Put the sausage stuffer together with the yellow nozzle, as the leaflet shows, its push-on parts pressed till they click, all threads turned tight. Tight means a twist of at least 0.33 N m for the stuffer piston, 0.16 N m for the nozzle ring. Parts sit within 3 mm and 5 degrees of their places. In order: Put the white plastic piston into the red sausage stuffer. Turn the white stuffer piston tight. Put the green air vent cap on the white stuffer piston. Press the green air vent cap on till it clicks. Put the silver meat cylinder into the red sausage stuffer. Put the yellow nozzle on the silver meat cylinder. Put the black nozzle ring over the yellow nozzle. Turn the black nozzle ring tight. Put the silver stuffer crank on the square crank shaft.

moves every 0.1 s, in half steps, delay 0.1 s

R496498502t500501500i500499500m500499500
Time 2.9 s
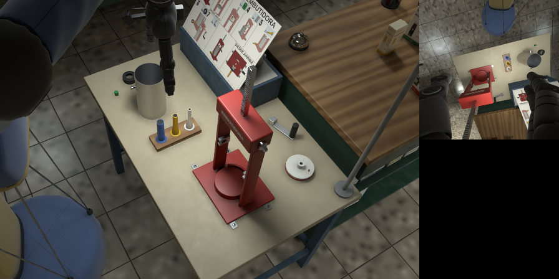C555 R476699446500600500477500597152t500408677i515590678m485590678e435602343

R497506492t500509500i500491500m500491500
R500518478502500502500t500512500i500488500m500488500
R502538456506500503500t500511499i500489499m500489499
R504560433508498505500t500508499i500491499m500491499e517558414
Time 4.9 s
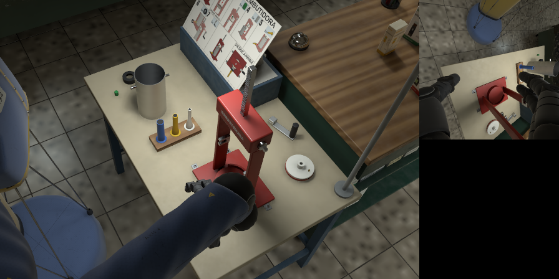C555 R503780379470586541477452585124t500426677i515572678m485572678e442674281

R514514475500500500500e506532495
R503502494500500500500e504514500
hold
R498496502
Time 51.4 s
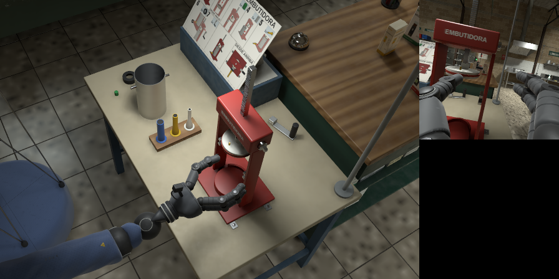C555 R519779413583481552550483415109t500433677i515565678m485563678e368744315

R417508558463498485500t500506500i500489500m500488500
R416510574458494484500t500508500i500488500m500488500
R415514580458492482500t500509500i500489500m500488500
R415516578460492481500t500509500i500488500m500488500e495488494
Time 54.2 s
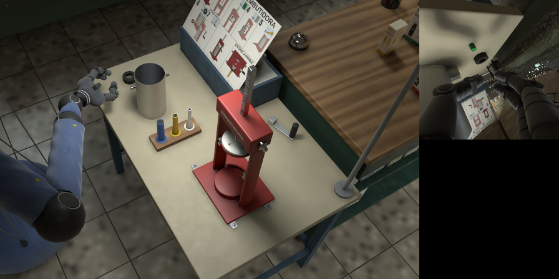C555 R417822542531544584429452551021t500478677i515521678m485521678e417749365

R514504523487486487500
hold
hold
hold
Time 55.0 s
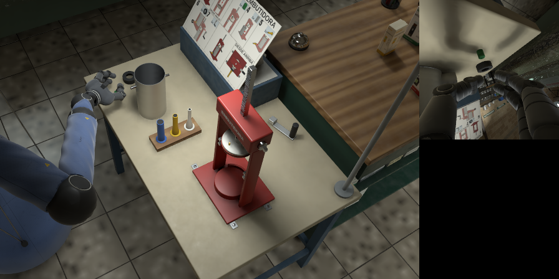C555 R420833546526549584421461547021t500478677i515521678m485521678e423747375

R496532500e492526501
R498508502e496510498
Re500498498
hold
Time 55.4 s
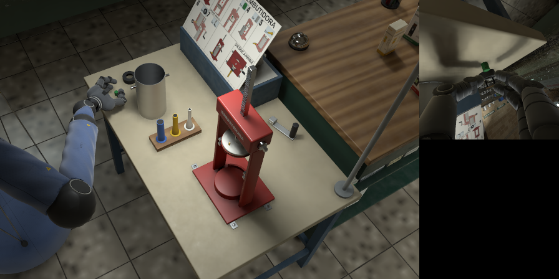C555 R420840546526549584421461547021t500478677i515521678m485521678e421752376

R498500502
R498508502
R500516500
R500520500500502498500
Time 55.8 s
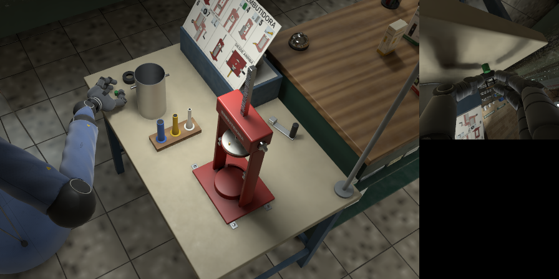C555 R420841546526549584421461547021t500478677i515521678m485521678e421753376

R498520502
R498512502
hold
hold
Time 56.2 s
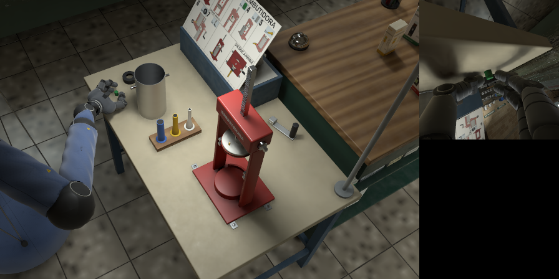C555 R420844546527548583421462548020t500479676i515521678m485521678e420756376

R498500500500500500500t500504500i500495500m500496500
Rm500495500
Rt500505500i500495500m500495500
Rt500504500i500495500m500495500
Rt500503499i500497499m500497499
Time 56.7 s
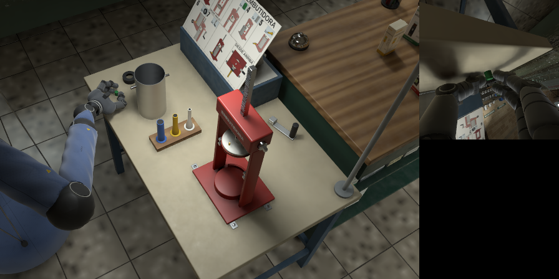C555 R420845545527548583421462548012t500482676i515517678m485517678e420757376

Rt500507497i500493497m500494497
Rt500512494i500489495m500491496
Rt500512494i500489495
Rt500511495i500488495m500494498
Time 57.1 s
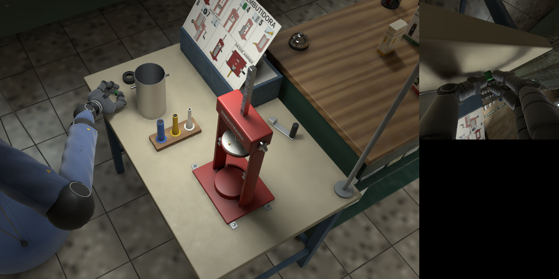C555 R420845546527548583421461548005t500486675i515515678m485510676e420756376

Rt500509497i500486495
hold
hold
Rt500509496i500485494
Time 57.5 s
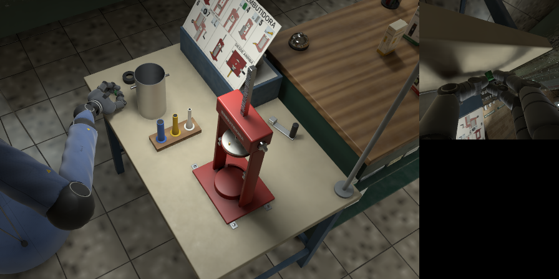C555 R420845546527548583421461548000t500488675i515516678m485505674e420756376

hold
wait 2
R498494502
R498476502e506482497
R498454502e510466495
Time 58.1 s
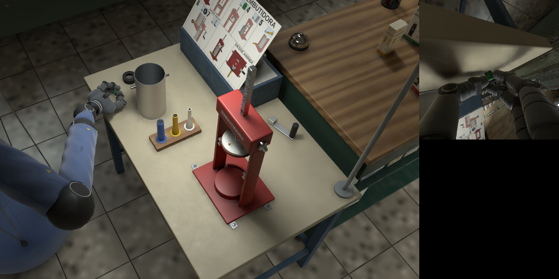C555 R420844546527548583421461548000t500488675i515516678m485505674e420756376

R498434502e511454491
R498426502e513444489
R498452500e507464491
Rt500508497i500484494
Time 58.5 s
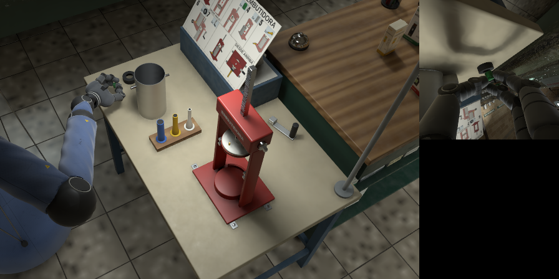C555 R420831546527548583421461548000t500488675i515516678m485504674e422747375

R498498502
hold
R498498500
R493494487
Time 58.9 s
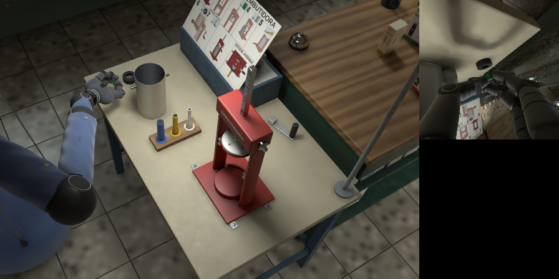C555 R420829546527548583421461548000t500487675i515516678m485504674e423745375

R489488467t500508497i500485494
R489478441e476474438
R491466420t500507497m500501500e466458415
R504456409500502500500i500486494e455450400
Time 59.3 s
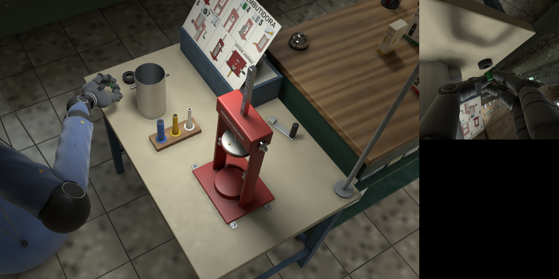C555 R418827538527548583421461548001t500487675i515516678m485504674e419743367

R518448406e449438396
R530444409e447426402
R541442414e444424409
R551440419t500509497i500485494m500499500e443424419
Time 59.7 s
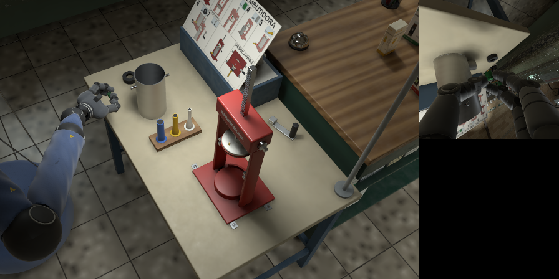C555 R421816517528548583422461549001t500487675i515516678m485505674e408730346

R557440421e441426427
R561442422498502500500e440434431
R564442426e441446441
R570442430t500508497i500486495e443448447
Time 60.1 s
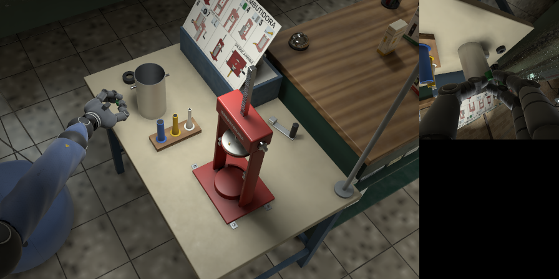C555 R433803498528548583422461549001t500487676i515516678m485505674e395714330

R574444431t500507497i500487495m500501501e448454454
R574448431t500506497i500488495m500502501e453464464
R578446433t500505498e457466468
R579450435500502500500e464474475
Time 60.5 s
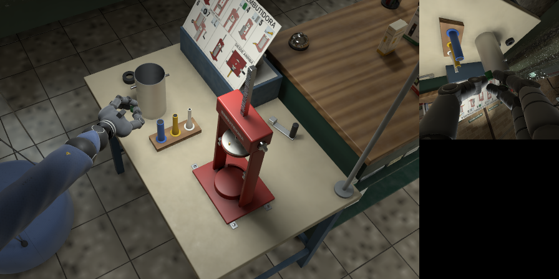C555 R448791481529548583422461549001t500487676i515516678m485505675e383704320

R581452437e472476482
R583454438t500506497i500487495e479478486
R587458438e487482493
R587462440e494486497
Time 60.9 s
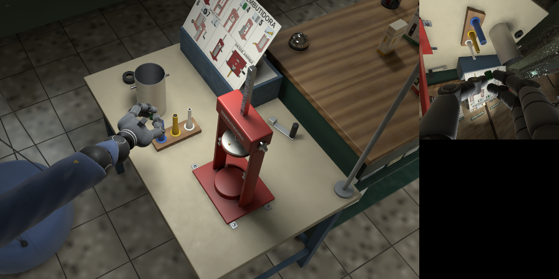C555 R466781466529548583423461550002t500486676i515515678m485506675e377698316

R587462440t500508497i500487495m500499500e500486502
R589466440t500509497i500486495m500498500e507490505
R591468444t500510496m500498499e513494509
R593472444500504498500e522494518
